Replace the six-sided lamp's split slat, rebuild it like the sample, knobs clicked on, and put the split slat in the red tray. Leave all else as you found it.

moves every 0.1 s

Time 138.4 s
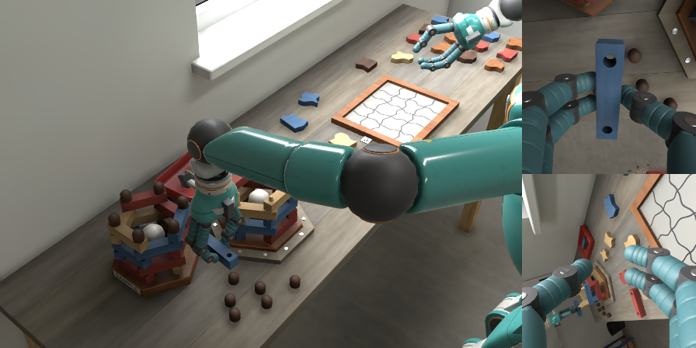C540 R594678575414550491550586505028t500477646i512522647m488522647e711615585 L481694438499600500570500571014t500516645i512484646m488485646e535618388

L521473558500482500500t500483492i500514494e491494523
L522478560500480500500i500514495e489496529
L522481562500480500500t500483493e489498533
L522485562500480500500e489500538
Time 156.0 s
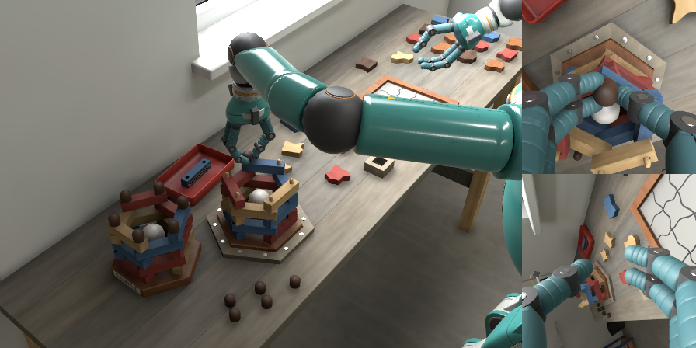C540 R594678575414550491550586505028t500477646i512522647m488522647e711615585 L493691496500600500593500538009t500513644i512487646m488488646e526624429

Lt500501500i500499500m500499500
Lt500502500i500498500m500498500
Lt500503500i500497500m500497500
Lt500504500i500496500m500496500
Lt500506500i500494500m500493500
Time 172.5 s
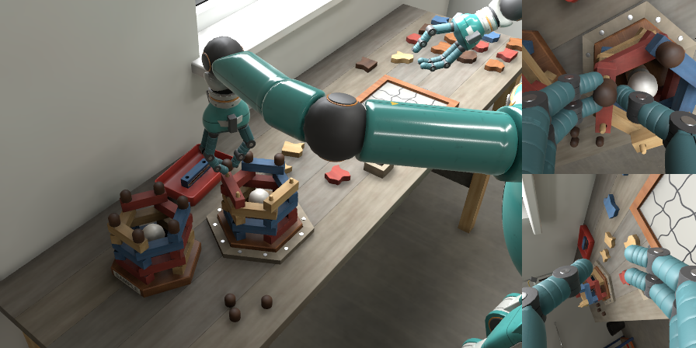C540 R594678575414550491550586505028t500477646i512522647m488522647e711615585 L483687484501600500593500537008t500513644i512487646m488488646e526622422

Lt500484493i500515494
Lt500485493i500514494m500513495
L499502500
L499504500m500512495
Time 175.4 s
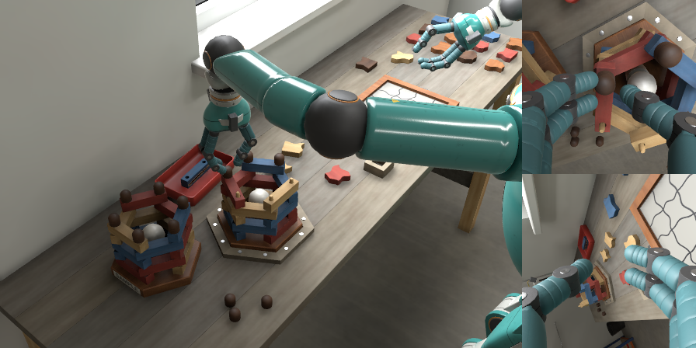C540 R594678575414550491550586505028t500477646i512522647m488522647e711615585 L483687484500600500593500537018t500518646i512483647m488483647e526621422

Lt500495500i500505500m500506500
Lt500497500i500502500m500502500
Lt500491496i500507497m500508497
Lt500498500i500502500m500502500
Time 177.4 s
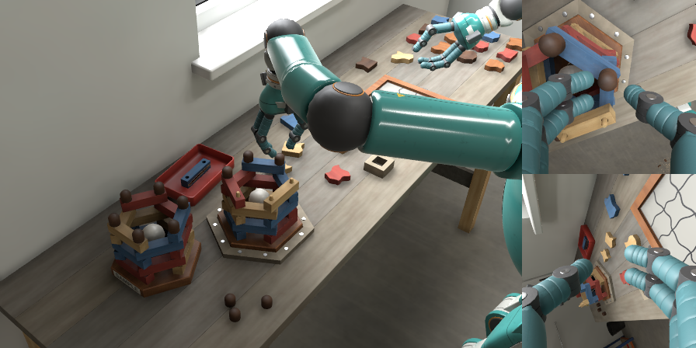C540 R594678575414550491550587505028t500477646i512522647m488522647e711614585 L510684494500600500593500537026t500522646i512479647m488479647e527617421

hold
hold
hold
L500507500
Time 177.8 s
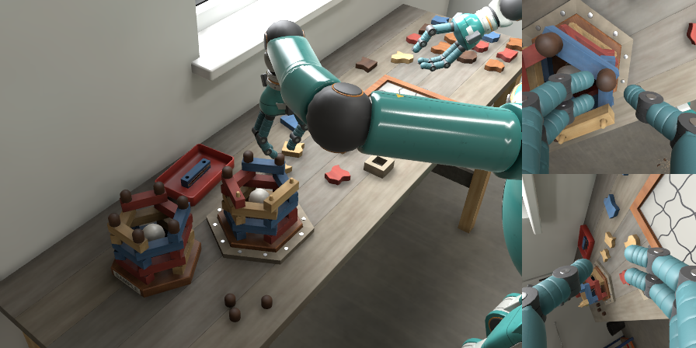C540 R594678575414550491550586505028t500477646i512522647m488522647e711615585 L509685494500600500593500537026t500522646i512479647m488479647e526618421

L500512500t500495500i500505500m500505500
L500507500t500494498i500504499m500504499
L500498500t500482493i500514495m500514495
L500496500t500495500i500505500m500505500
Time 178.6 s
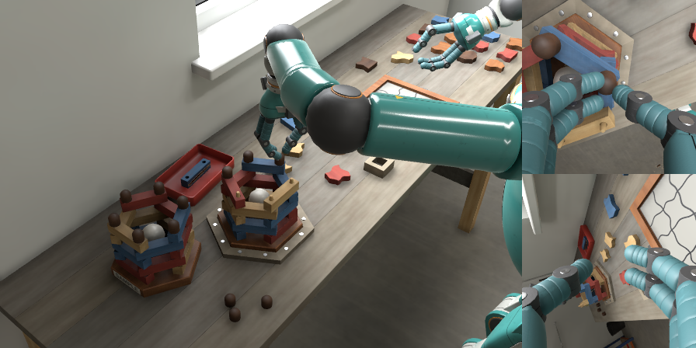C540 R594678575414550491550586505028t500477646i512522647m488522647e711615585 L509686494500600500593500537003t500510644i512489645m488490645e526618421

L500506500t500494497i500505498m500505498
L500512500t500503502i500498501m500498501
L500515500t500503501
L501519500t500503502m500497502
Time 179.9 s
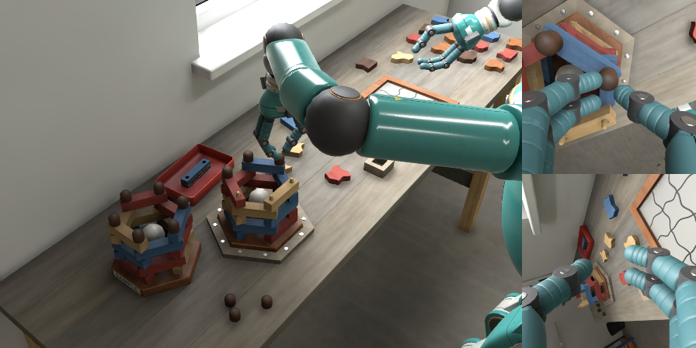C540 R594678575414550491550586505028t500477646i512522647m488522647e711615585 L509685492500600500593500537014t500515644i512485646m488484646e526618419

L496495458i500495500
L493504445
L492509439
L493512438
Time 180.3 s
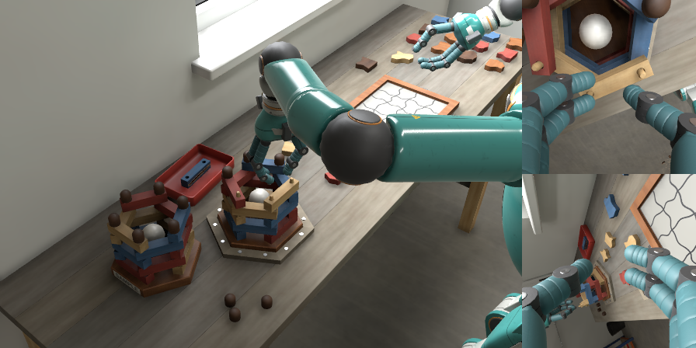C540 R594678575414550491550586505028t500477646i512522647m488522647e711615585 L507685470500600500593500538025t500521645i512480646m488480646e531615400

L493515439
L493519441
L494526444
L494532447
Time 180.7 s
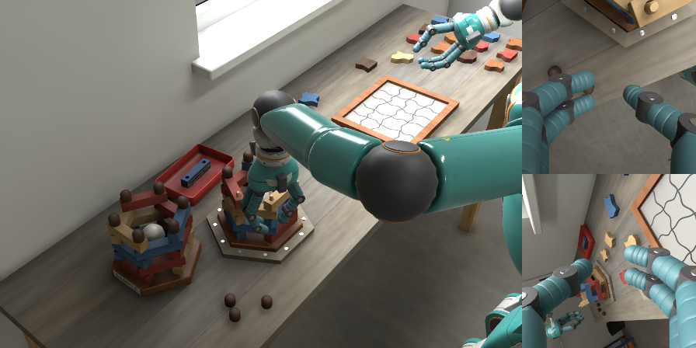C540 R594678575414550491550587505028t500477646i512522647m488522647e711615585 L504693445500600501593500538025t500521645i512480646m488480646e540613382

L495540456
L496545466
L498541480
L499530492
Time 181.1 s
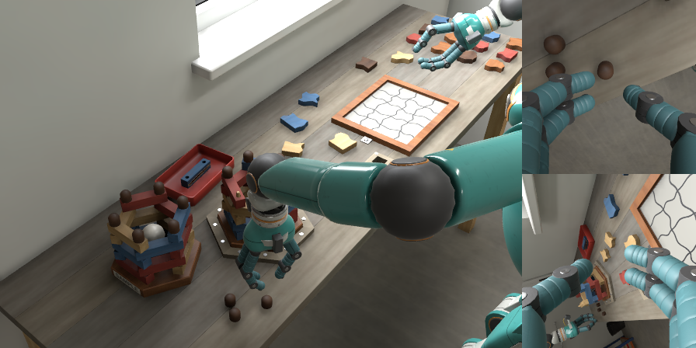C540 R594678575414550491550586505028t500477646i512522647m488522647e711615585 L503711430500600500593500538025t500521645i512480646m488480646e542615378

L499516498
hold
hold
L501500501
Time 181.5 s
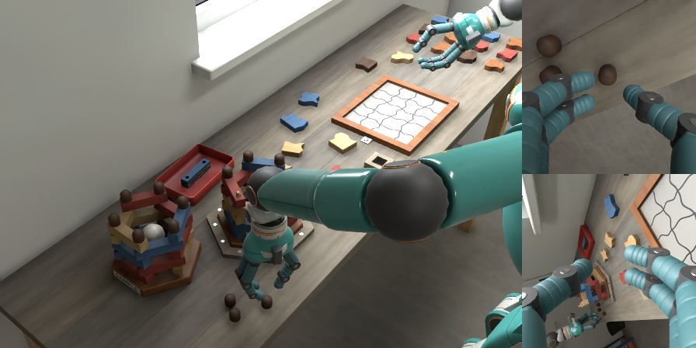C540 R594678575414550491550586505028t500477646i512522647m488522647e711615585 L502715429500600500593500538025t500521645i512480646m488480646e541616378

L501503501
L501515501e494503506
L501527500t500498500i500502500m500502500
L500524501t500494498i500504499m500504499
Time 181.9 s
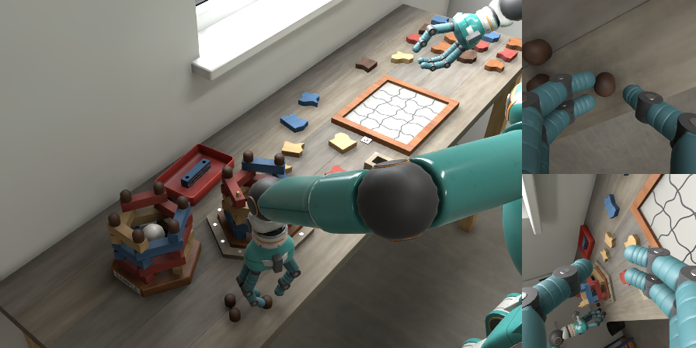C540 R594678575414550491550586505028t500477646i512522647m488522647e711615585 L503722430500600500593500538023t500521645i512480646m488481646e539618381

L500515500t500497500i500502500m500502500
L500506500t500496501i500504501m500504501
Li500503501m500503501
Lt500497500i500504500m500504500
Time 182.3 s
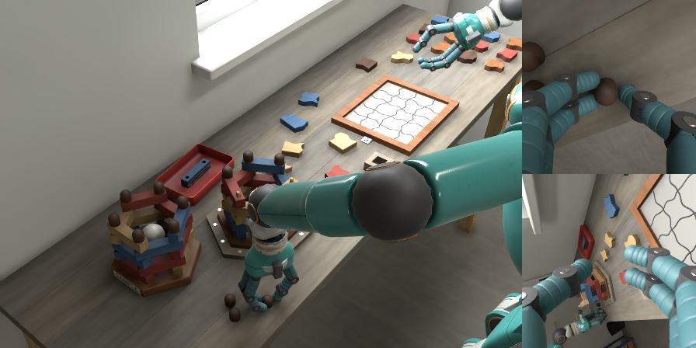C540 R594678575414550491550586505028t500477646i512522647m488522647e711615585 L503725430500600500593500538015t500516646i512484647m488484647e538620382

Lt500493497i500505498m500506498
Lt500485493i500511495m500512495
L500498499t500480491i500515494m500515494
L500486500i500515494m500514494
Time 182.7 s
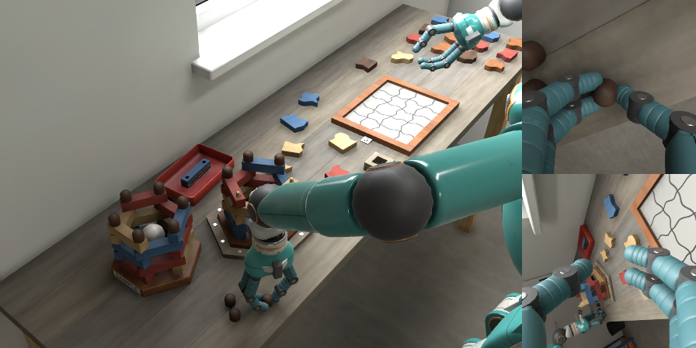C540 R594678575414550491550586505028t500477646i512522647m488522647e711615585 L503724429500600500592500538009t500512644i512486646m488487646e538620382

L500471501t500481491i500516494m500515494
L502457506t500483492
L504449512i500515494m500514494
L506449523t500484493i500514495
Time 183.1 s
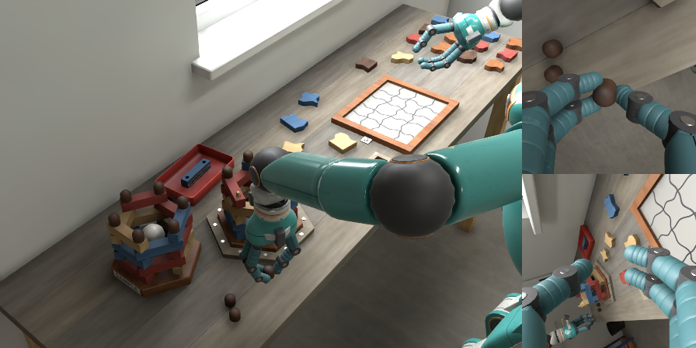C540 R594678575414550491550586505028t500477646i512522647m488522647e711615585 L504704433499600500593500538009t500512644i512486646m488487646e542614378

L508456534t500485493i500513495m500513495
L511465544t500486493m500512495
L513472549t500486494i500512495
L513478552t500487494m500511496e481502533
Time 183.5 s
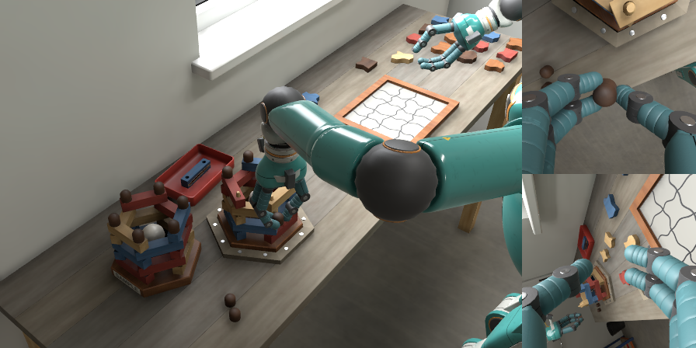C540 R594678575414550491550586505028t500477646i512522647m488522647e711615585 L509690452500600500593500538009t500513644i512486646m488487646e539613383

L514484554
L514489555
L513493551t500488495i500511496
L510500538m500510496
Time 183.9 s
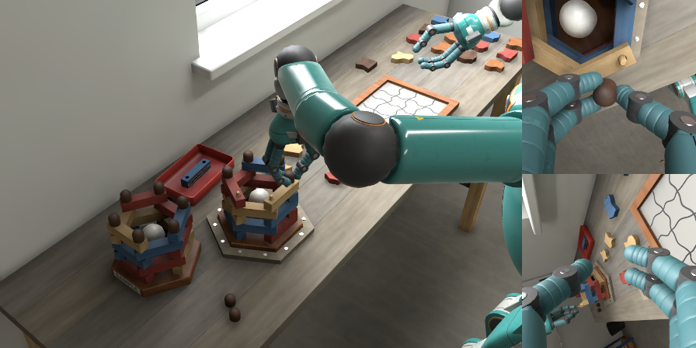C540 R594678575414550491550586505028t500477646i512522647m488522647e711615585 L514685475500600500593500538009t500513644i512486646m488487646e531615400

L506506524
L503505511
hold
hold
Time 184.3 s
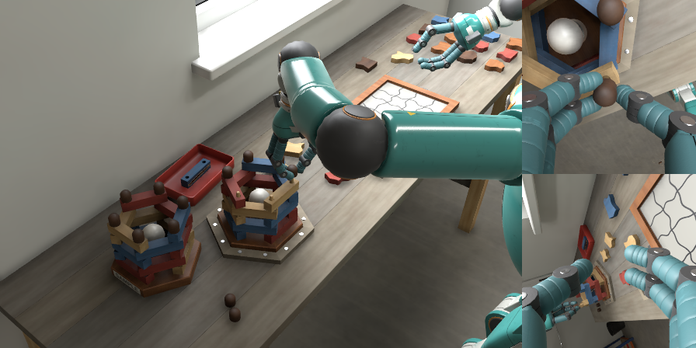C540 R594678575414550491550586505028t500477646i512522647m488522647e711615585 L515687479500600500593500538009t500513645i512486646m488487646e529616406

hold
Lt500489495i500510496m500509496
L500501500
L500503500
L500505500
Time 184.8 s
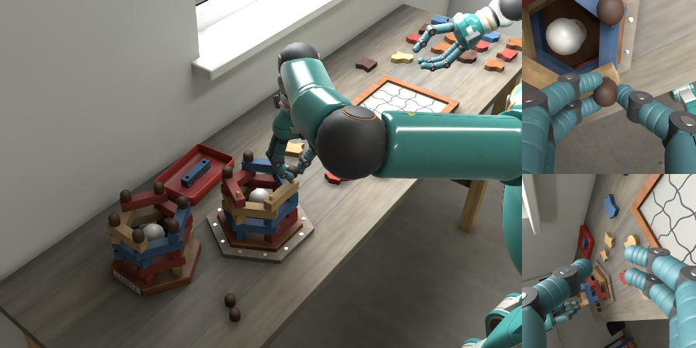C540 R594678575414550491550586505028t500477646i512522647m488522647e711615585 L515688479500600500593500538009t500513645i512486646m488487646e529617406

L500506500
L500506500t500487494i500511495m500510496
L500506500
L500505500
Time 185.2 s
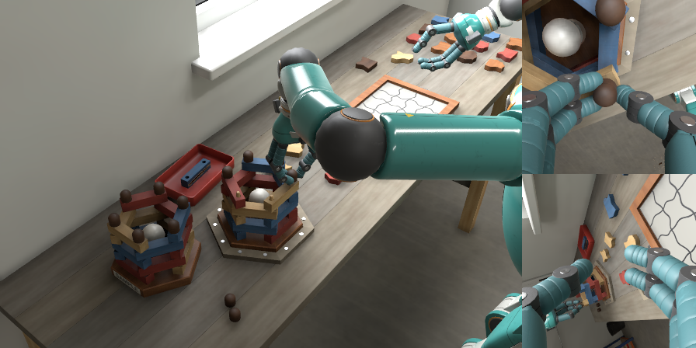C540 R594678575414550491550586505028t500477646i512522647m488522647e711615585 L515690479500600500593500538009t500513644i512486646m488487646e528618406

L500505500i500512495m500511496
L500504500
Lt500486493
hold
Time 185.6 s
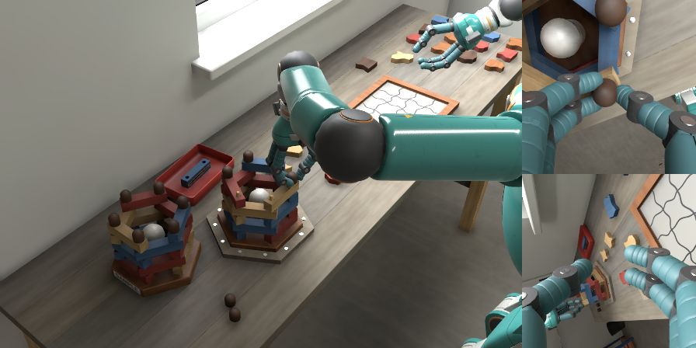C540 R594678575414550491550586505028t500477646i512522647m488522647e711615585 L515692479500600500593500538009t500513644i512486646m488487646e528618406

Lt500486494
Li500513495m500512495
Lt500493497i500507498m500506498
Lt500500499i500500501m500500501
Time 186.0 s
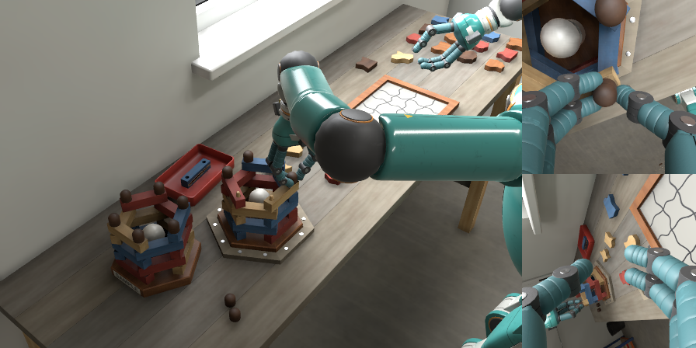C540 R594678575414550491550586505028t500477646i512522647m488522647e711615585 L515692479500600500593500538010t500513644i512486646m488487646e528618406

Lt500501500i500499500m500498500
Lt500502500i500497500m500497500
Lt500503500i500496499m500496499
Lt500506500i500494500m500494500
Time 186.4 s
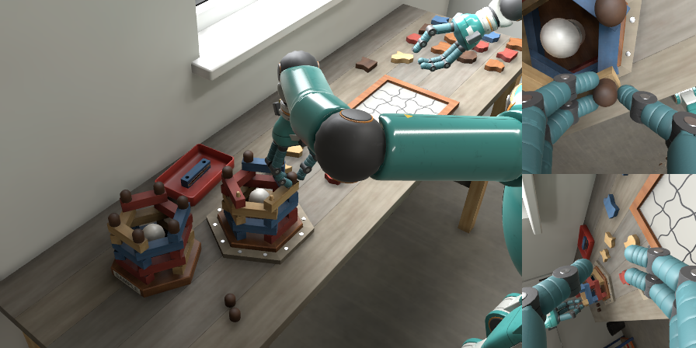C540 R594678575414550491550586505028t500477646i512522647m488522647e711615585 L515692479500600500593500538017t500516645i512483646m488483646e528618406

Lt500506500
Lt500505501
hold
hold
L500497500
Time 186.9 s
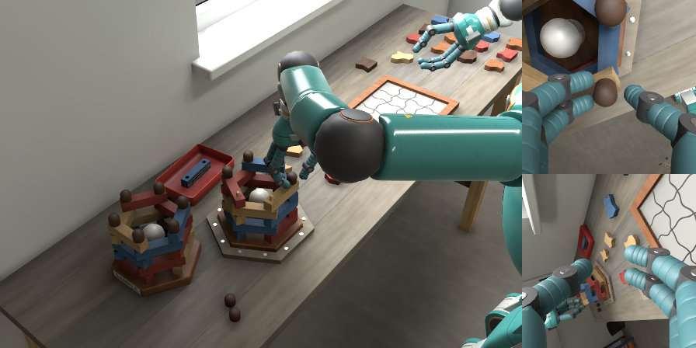C540 R594678575414550491550586505028t500477646i512522647m488522647e711615585 L515691479500600500593500538026t500522645i512479646m488479646e528618406

L500491500
L500487500t500495500i500504500m500504500
L500489500
L500493500t500495500i500509500m500504500
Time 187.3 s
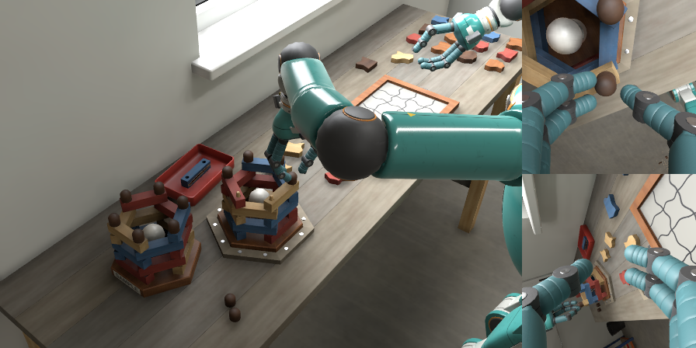C540 R594678575414550491550586505028t500477646i512522647m488522647e711615585 L515687479500600500593500538019t500518645i512482646m488482646e529617406

Lt500495500i500504500m500504500
Lt500495500i500504500m500504500
L500500500i500503500m500504500
Lt500497499m500502500
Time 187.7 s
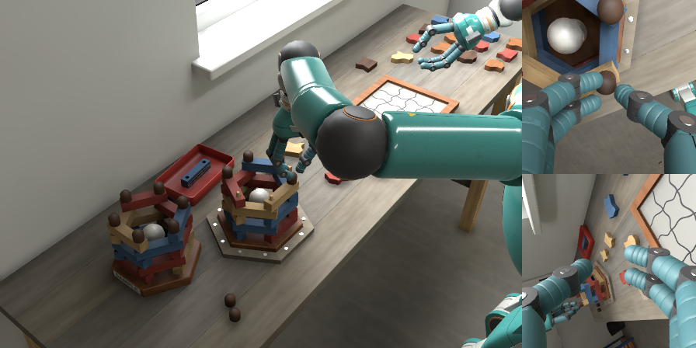C540 R594678575414550491550586505028t500477646i512522647m488522647e711615585 L515687479500600500593500538009t500513645i512487646m488486646e529616406

Lt500488495i500509497m500509497
L500504500t500497499i500502499m500502499
L500510500t500492497i500506498m500507498
L500515500t500506503i500496502m500498502
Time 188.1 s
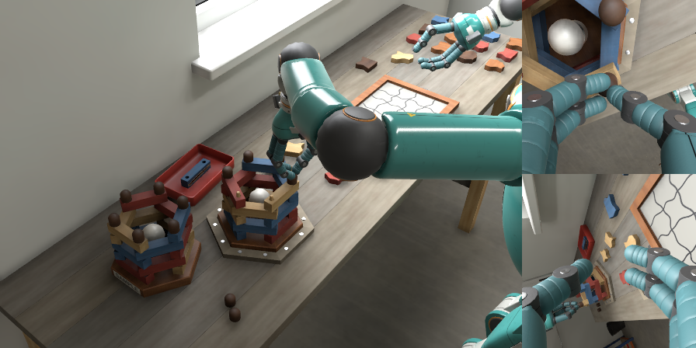C540 R594678575414550491550586505028t500477646i512522647m488522647e711615585 L515688479499600500593500538000t500507643i512493644m488491645e529617406

L501521500m500497502e499503502
L502523500t500507503i500493505m500496503e498505504
L502523500t500506503i500492506
L502519500t500517503i500480506m500485504
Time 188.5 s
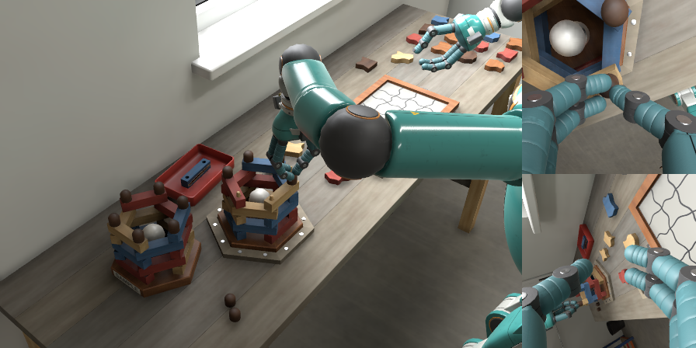C540 R595679575414550491550586505028t500477646i512522647m488522647e710615585 L515688479498600501592501538002t500509644i512493643m488489646e529616406

R497500501 L497502501500500500500t500511503i500486507m500492504
Lt500507502
Lt500496500i500504500m500504500
L502499499t500494499i500507498m500506498
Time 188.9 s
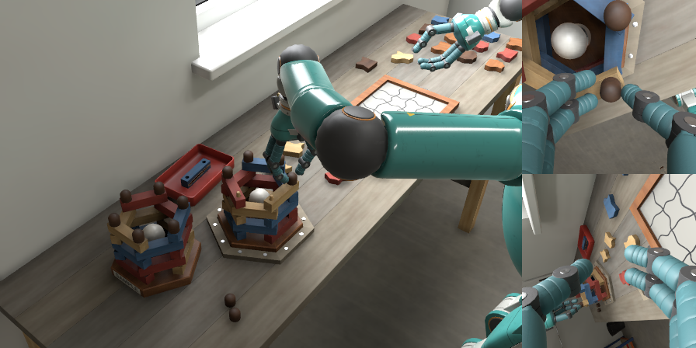C540 R594678575414550491550587505028t500477646i512522647m488522647e711615585 L514688479498600501592502538019t500518647i512481649m488483648e529617406

Li500507497
L499499501t500502499i500499498m500497499
L499493500499500498500t500506499i500494499m500493499
L498488497t500507499i500494500
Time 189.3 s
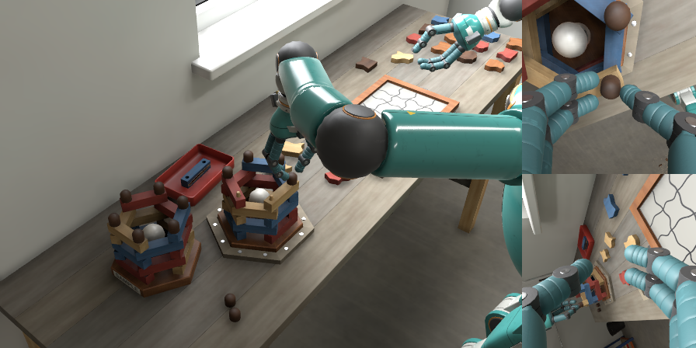C540 R594678575414550491550586505028t500477646i512522647m488522647e711615585 L514686479500600500592500538021t500520645i512482646m488482646e529616406

L493489488499500499500t500503500m500496500
L486494476
R500501500 L477504461
L470512449
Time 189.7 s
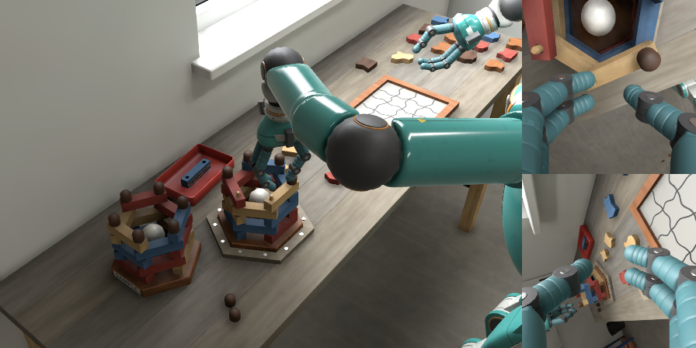C540 R594678575414550491550586505028t500477646i512522647m488522647e711615585 L506685466500600500592500538025t500522646i512480647m488479647e531615399

L467517445
L468520446
L469526448
L471532450
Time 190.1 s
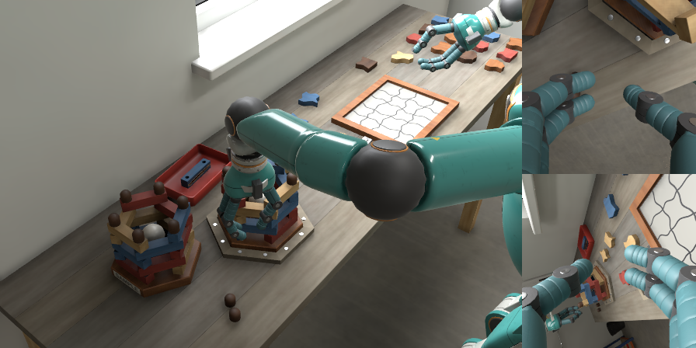C540 R594678575414550491550586505028t500477646i512522647m488522647e711615585 L493695443500600500592500538025t500522646i512480647m488479647e536616386

L475540456499501500500
L480544465e498508501
L488540480e494510507
L494528492
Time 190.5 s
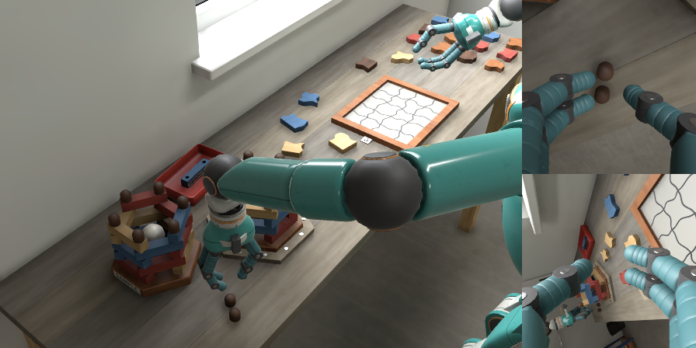C540 R594679575414550491550586505028t500477646i512522647m488522647e711615585 L486712431500600500593500538025t500522646i512480647m488479647e536619386

L500517497
hold
L500500500
hold
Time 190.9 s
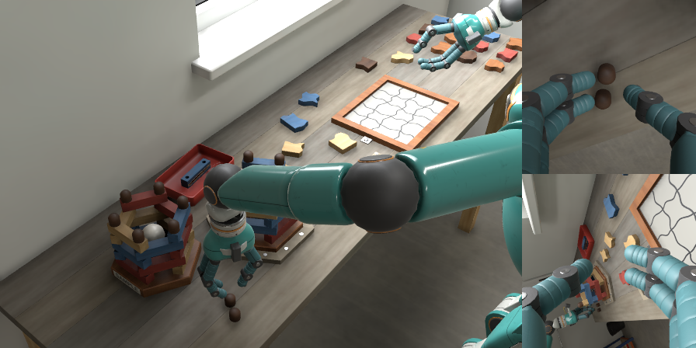C540 R594678575414550491550586505028t500477646i512522647m488522647e711615585 L485715430500600500593500538025t500522646i512480647m488479647e535621386

L500504501
L500517501
L500528501t500499500i500501500
L500524500t500494498i500504499m500504499
